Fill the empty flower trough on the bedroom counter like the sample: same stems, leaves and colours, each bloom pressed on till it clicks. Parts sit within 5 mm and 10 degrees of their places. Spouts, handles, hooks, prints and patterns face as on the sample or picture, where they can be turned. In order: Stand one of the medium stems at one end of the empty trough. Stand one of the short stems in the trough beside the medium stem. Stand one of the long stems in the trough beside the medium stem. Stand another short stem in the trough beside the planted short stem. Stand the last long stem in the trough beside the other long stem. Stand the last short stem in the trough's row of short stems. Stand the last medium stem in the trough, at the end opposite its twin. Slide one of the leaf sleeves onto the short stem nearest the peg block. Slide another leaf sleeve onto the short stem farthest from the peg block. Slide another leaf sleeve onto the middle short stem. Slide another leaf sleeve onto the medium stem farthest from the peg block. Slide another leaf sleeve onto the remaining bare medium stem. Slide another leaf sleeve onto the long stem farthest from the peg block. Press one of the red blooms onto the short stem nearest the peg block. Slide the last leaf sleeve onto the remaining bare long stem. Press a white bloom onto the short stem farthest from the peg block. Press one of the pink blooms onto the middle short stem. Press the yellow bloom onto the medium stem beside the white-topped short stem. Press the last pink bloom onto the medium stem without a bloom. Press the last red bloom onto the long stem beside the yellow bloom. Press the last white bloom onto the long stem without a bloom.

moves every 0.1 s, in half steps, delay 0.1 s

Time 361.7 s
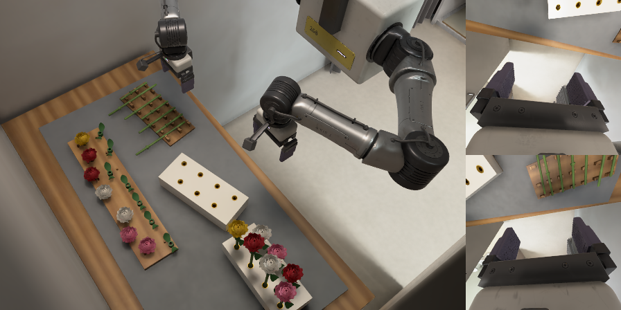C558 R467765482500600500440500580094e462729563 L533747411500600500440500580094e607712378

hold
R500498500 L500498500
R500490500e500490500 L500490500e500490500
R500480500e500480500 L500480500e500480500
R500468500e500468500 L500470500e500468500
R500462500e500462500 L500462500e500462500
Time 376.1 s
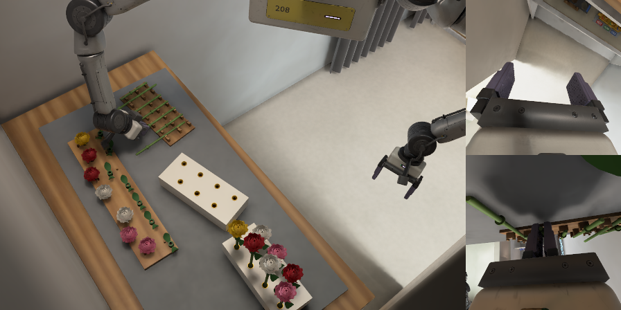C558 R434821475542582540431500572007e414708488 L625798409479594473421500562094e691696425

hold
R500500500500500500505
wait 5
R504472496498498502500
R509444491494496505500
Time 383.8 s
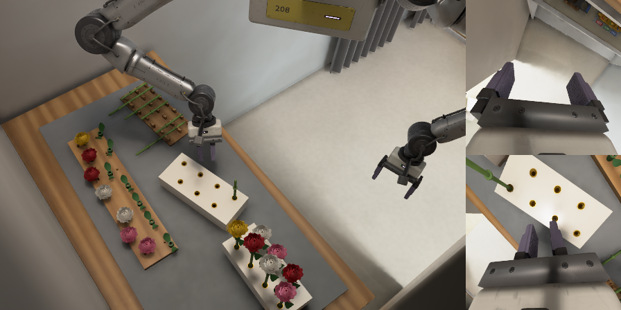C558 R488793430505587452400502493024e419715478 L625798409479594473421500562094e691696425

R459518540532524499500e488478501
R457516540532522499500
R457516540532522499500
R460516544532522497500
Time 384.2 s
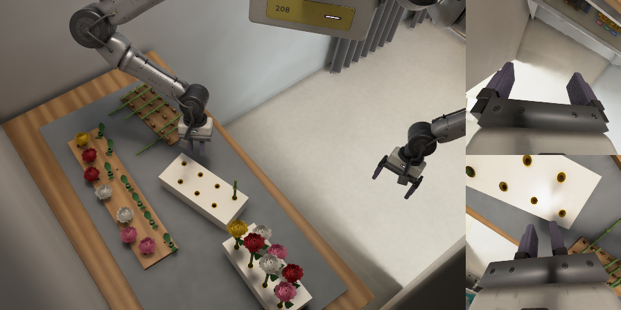C558 R480797438499596472400502510024e416711479 L625798409479594473421500562094e691695425

R459516542532522495500
R459516542532522493500
R459516542531522491500
R461516541531522491500
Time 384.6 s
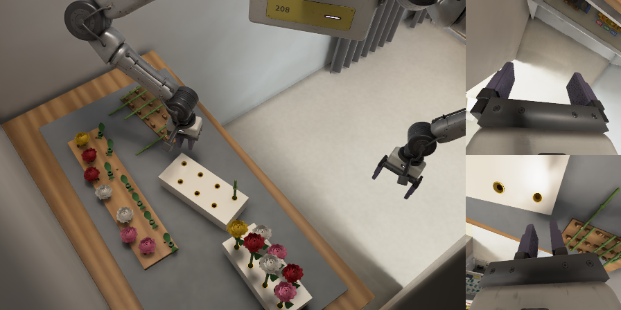C558 R471800447501600494403502526024e414707482 L625798409479594473421500562094e691695425

R461514541531524491500
R463514541531524489500
R463514541529522487500
R463514541529522485500
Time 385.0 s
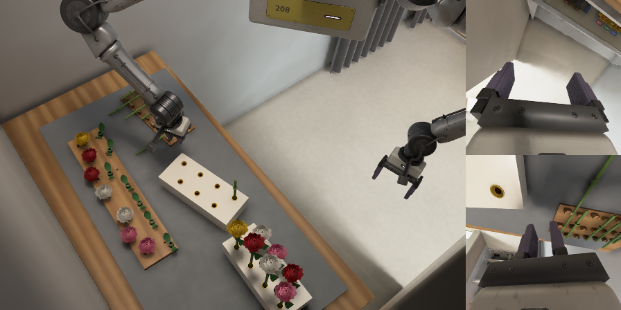C558 R464803455509598516409502542024e412703484 L625798409479594473421500562094e691695425

R463512539529522483500
R463512539529522483500
R465512539527522484500e495490506
R465512539527522482500
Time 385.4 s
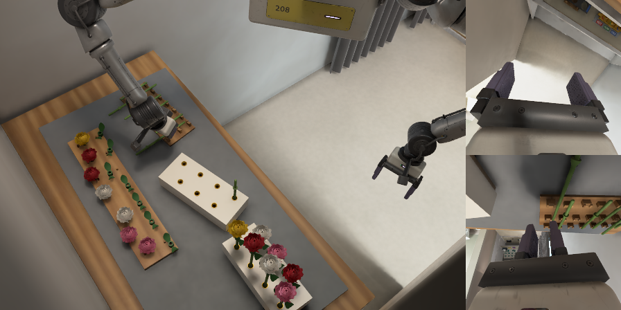C558 R456806464523592532417502556024e411701487 L625798409479594473421500562094e691695425

R465510537527522482500
R467510537525522482500
R475508530519518484500
R482506522515514489500
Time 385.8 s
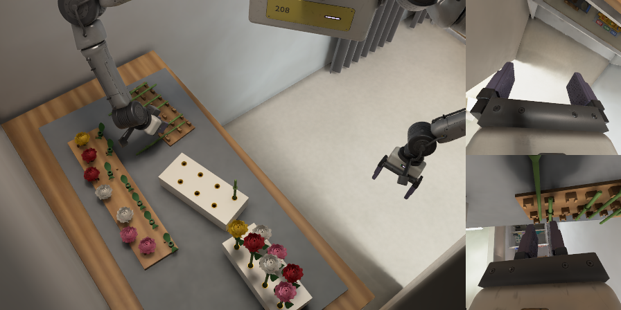C558 R449808471540581542427501568024e411700488 L625798409479594473421500561094e691696425

R489504511509508493500
R494502505
hold
hold
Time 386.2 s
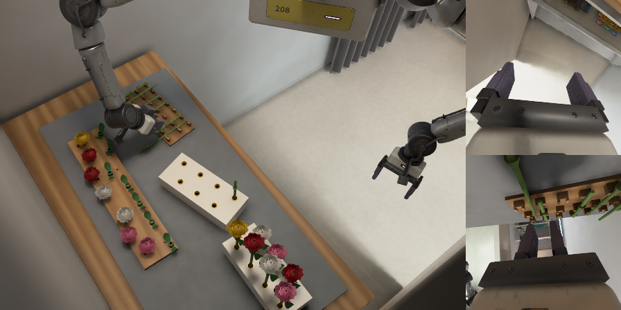C558 R447809473546577545430500572024e411702489 L625798409479594473421500561094e691696425

hold
R500500500500502500500
hold
hold
hold
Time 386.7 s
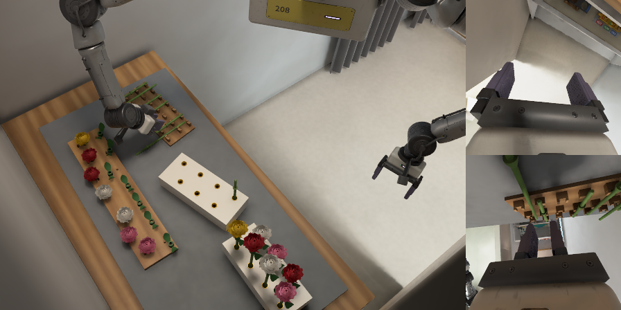C558 R447809473546577544431500572024e411702489 L625798409479594473421500562094e691696425

R500522502
R500542502
R502550500
R500542500
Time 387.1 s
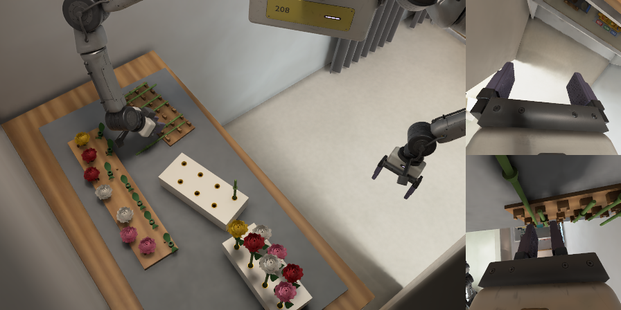C558 R447814474547577544431500572024e412705488 L625798409479594473421500561094e691696425

R498526500
hold
hold
R500500500500500500494
hold
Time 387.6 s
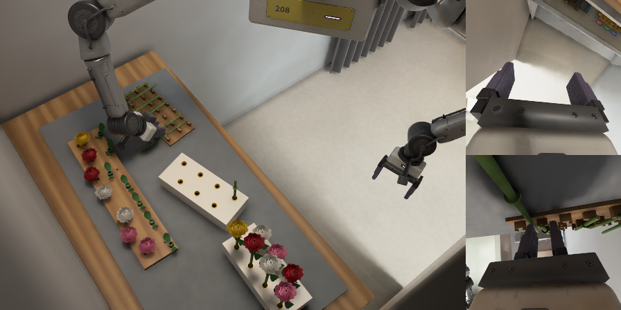C558 R447819474547577544431500572024e415709486 L625798409479594473421500562094e691696425

hold
hold
hold
R500500500500500500494
hold
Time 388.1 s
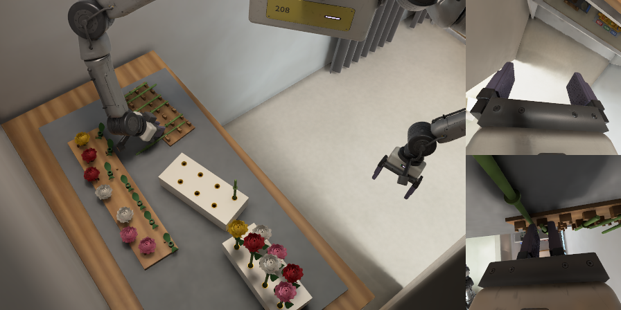C558 R447819474547577544431500572014e415709486 L625798409479594473421500561094e691696425

R500500500500500500496
hold
R500500500500500500497
hold
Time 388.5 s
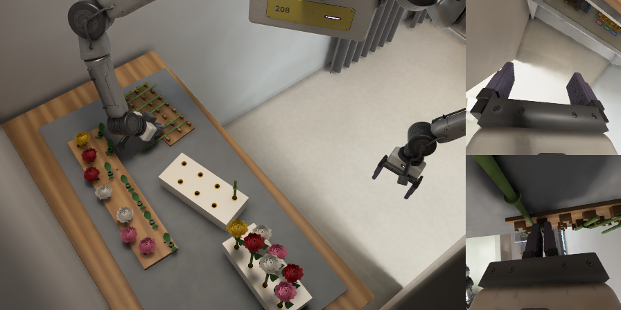C558 R447819474547577544431500572006e415709486 L625798409479594473421500561094e691696425

hold
R500500500500500500505
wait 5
R502472496498498502500
R505444490496496504500
R512434475487488509500
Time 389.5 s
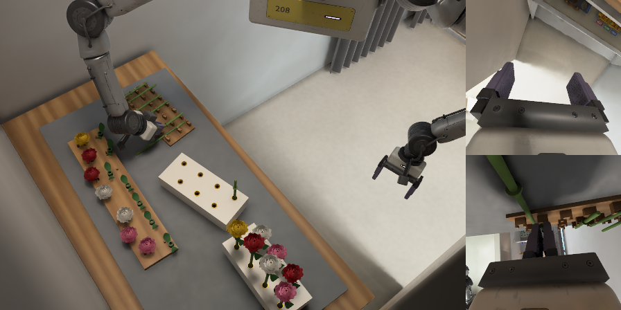C558 R448815473545578544430500572006e414708487 L625798409479594473421500561094e691696425

R523446460479480514500e484456497
R532458451475476518500
R532466447476476520500
R530470449473476518500
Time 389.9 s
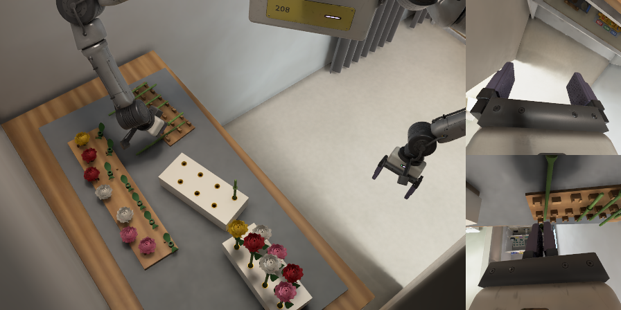C558 R452805465531587537421502561006e410699487 L625798409479594473421500562094e691695425

R532470449473476516500
R532468449471476517500
R532468447471476515500
R532468447471476513500
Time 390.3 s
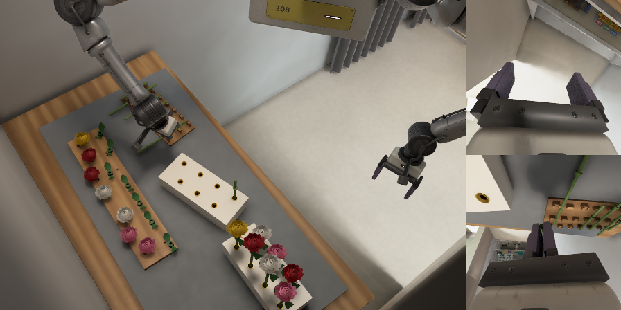C558 R458798454514596523411502546006e410697485 L625798409479594473421500562094e691695425

R531468445471476511500
R531468445469476511500
R532468447469476509500
R534468447469476509500
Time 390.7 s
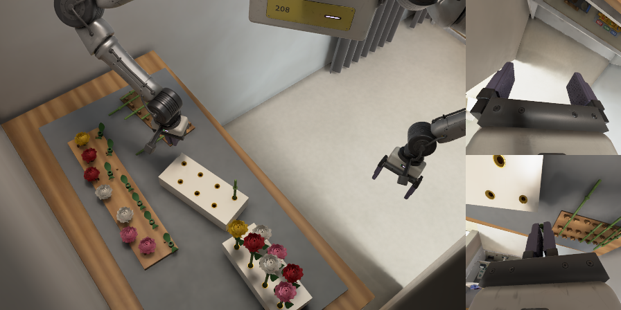C558 R465792443504600504405502530006e410698482 L625798409479594473421500561094e691695425

R534468447469476509500
R536472447468476507500
R534476447468476505500e506508477
R536480447468476503500
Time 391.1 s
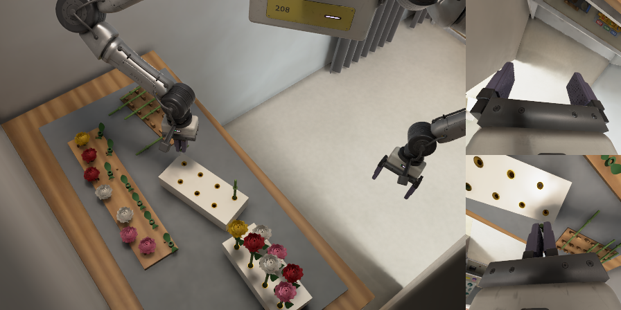C558 R472786432499598482401502513006e411699479 L625798409479594473421500561094e691695425

R536482447468476503500
R538484447468476501500
R538488447468476499500
R536490447468476497500
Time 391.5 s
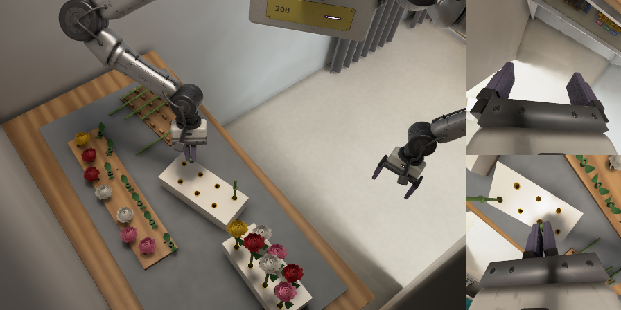C558 R479782421503592460400501495006e413702475 L625798409479594473421500561094e691696425

R538492449467476495500
R538492449467476495500
R538494449469476495500
R538496449469476493500
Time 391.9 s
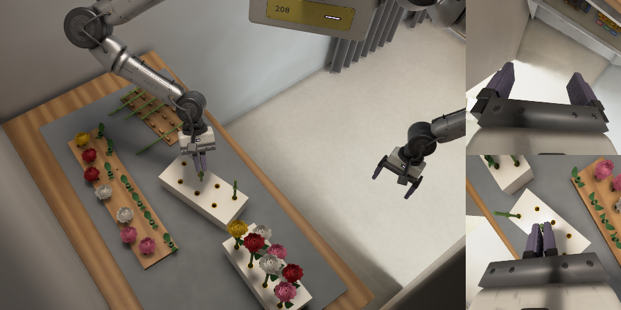C558 R487780410514580442402501478006e415706473 L625798409479594473421500561094e691696425

R538498451469476491500e513520489
R531504461475480492500
R520508474484486495500
R511508487492492497500
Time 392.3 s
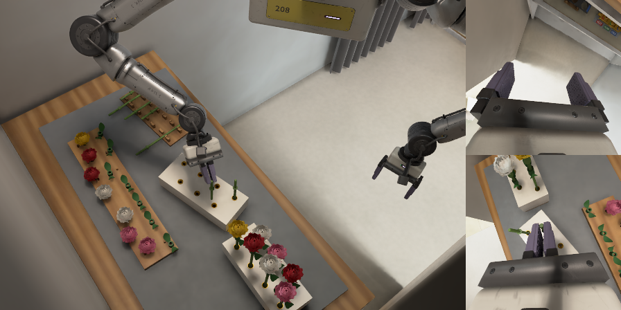C558 R493781401528567431407500463006e418711470 L625798409479594473421500561094e691696425

R505504494496496498500
hold
hold
R500502500
hold
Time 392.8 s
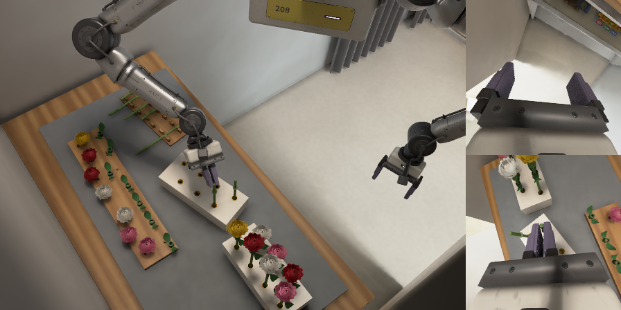C558 R495781400530565430408500461006e419712470 L625798409479594473421500562094e691696425

hold
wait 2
R500510500
R498520502
R500524502
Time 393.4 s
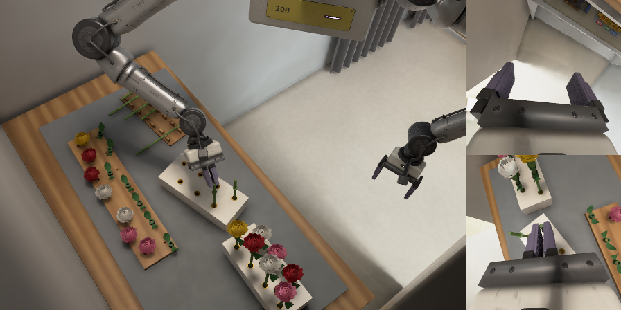C558 R494782400530565430408500461006e420713470 L625798409479594473421500561094e691696425

R500524500
R500532498
R500544500
R500552502e518528502
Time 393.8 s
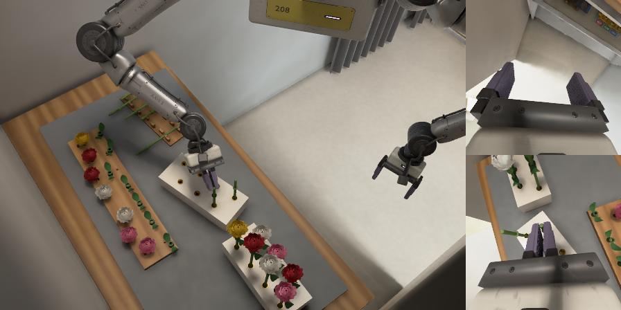C558 R494788400530565430408500461006e422716471 L625798409479594473421500561094e691696425

R500552502498500500518e520528502
R500534500e512518503
hold
hold
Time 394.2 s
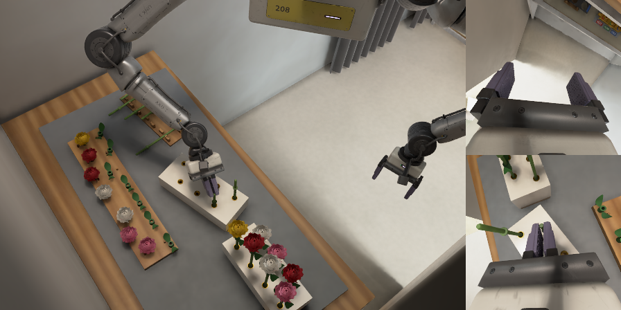C558 R495797400530564429408500461006e425722471 L625798409479594473421500562094e691695425

hold
hold
hold
hold
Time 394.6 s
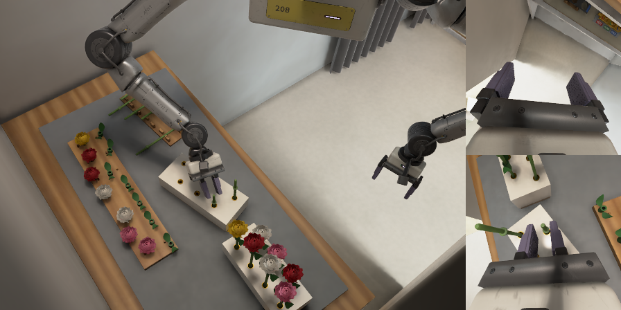C558 R495797400530564429408500461024e425722471 L625798409479594473421500562094e691696425

hold
hold
hold
R488492525502502500500
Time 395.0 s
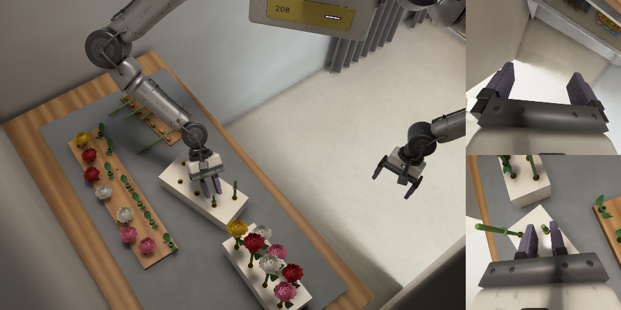C558 R495797400530564429408500461024e425722471 L625798409479594473421500561094e691696425

R474486552502504500494
R458490576510510503500
R453500580518516504500
R450506575525522506500
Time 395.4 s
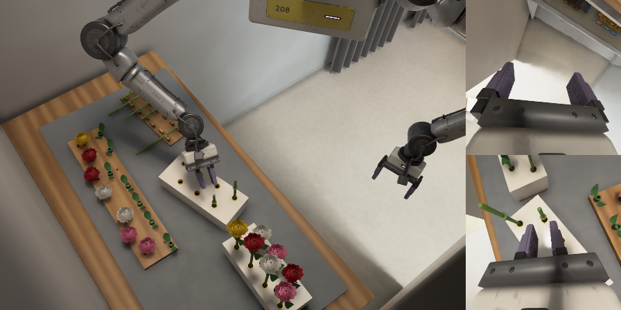C558 R490796409527566430407500464024e421718478 L625798409479594474421500562094e691696425

R450512571529526506500e478470522
R450514569529526508500
R451514564529526506500
R452514566529526506500
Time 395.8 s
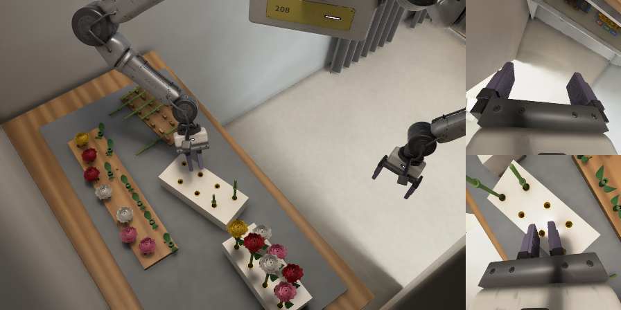C558 R480797424513579441402502480018e416712484 L625798409479594473421500561094e691696425

R452514568530526503500
R452514568530526501500
R452512570530526499500
R454512570530526497500
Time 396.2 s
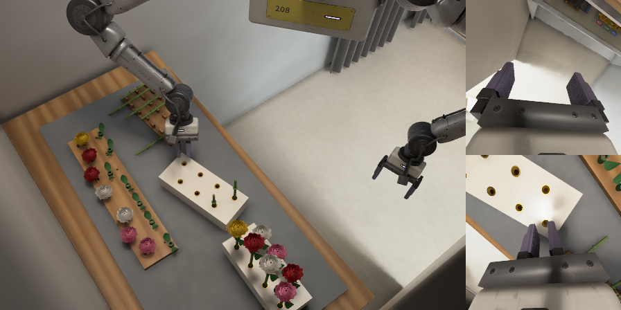C558 R470800438502590457400502499018e413707489 L625798409479594473421500562094e691696425

R454512568530526497500
R454512568530526497500e487470515
R454512568528526496500e489470515
R454512568528526494500
